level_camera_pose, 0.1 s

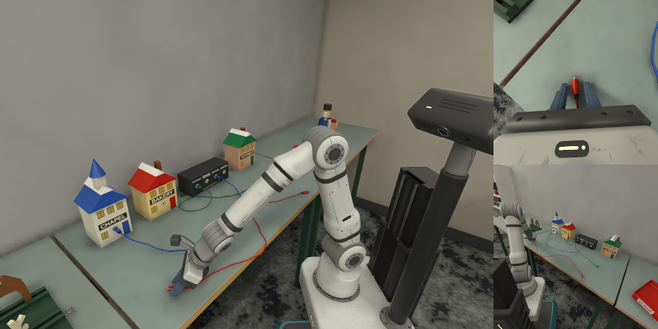R -202 657 540, -59 81 -5, -8 1 100, 32. Base. Camera 673, 1 42 91, 100 -2 0
R450664385441581495492501600032 B500500500

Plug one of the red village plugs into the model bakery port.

R450664385441581495492501600001
